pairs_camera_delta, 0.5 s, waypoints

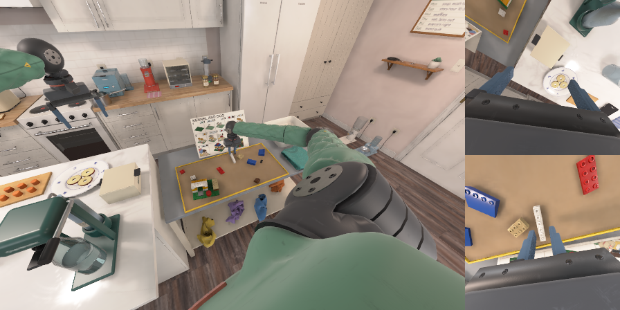R -2 -21 1125, 0 73 69, -94 24 -26, 27. L -563 -140 601, 0 73 69, -71 48 -51, 110. Camera 848, 0 -73 -69

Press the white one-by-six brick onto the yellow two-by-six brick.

R: position x=+4 y=+11 z=+18 rotation rx=+0.1 ry=+2.7 rz=+2.5 | L: position x=+0 y=+0 z=+0
